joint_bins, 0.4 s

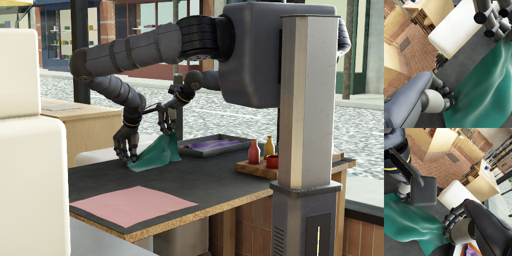R joints 64 12 -81 85 36 -65 51, 571 80 103, 2 1 -100, 89 45 2, 0, tips 16 41 123, 21 55 125, 4 55 125, -13 50 122, -27 52 109. L joints 73 47 -105 97 44 -53 77, 550 227 21, -15 -5 -99, -98 -10 15, 0, tips 16 -40 125, 22 -53 126, 3 -48 126, -13 -47 121, -28 -49 109. Torso joints 789. Base. Camera -1129 854 430, 88 -45 -17, -46 -89 0

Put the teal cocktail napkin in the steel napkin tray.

128 128 128 128 128 128 128 0 128 128 128 128 128 128 128 128 128 128 128 128 128 128 128 133 136 130 138 132 123 125 0 128 128 128 128 128 128 128 128 128 128 128 128 128 128 128 128 128 128 128
